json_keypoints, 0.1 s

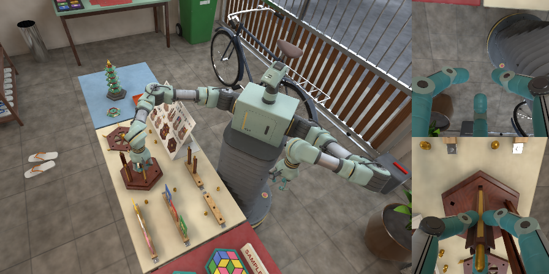R 520 -420 190, 0 0 -100, 44 -90 0, 8, tips 0 -11 146, 9 6 145, -12 7 146. L 329 201 302, 0 0 -100, 0 -100 0, 33, tips 0 24 147, 21 -12 147, -21 -12 147. Base. Camera 1010 120 1241, -60 -26 -76, -47 88 7
{"right": {"points": [519.9, -419.6, 310.4, 514.2, -407.0, 190.4, 526.3, -432.0, 190.4], "thumb": [0.0, -10.6, 145.6], "index": [9.5, 5.6, 145.4], "middle": [-12.2, 6.8, 145.8]}, "left": {"points": [328.9, 201.2, 421.5, 329.2, 174.5, 301.6, 329.2, 227.4, 301.5], "thumb": [0.0, 24.4, 146.7], "index": [21.2, -12.3, 146.8], "middle": [-21.2, -12.3, 146.8]}, "base": [0.0, 0.0, 0.000]}

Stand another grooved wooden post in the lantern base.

{"right": {"points": [519.4, -419.0, 306.7, 510.9, -400.5, 186.7, 528.7, -437.3, 186.7], "thumb": [-1.0, 12.6, 131.5], "index": [-18.8, -10.2, 122.1], "middle": [17.8, -12.2, 119.9]}, "left": {"points": [329.0, 201.1, 421.5, 329.2, 174.6, 301.6, 329.2, 227.0, 301.5], "thumb": [0.0, 24.2, 146.7], "index": [21.2, -11.8, 147.1], "middle": [-21.2, -11.9, 147.1]}, "base": [-0.1, 0.1, 0.000]}
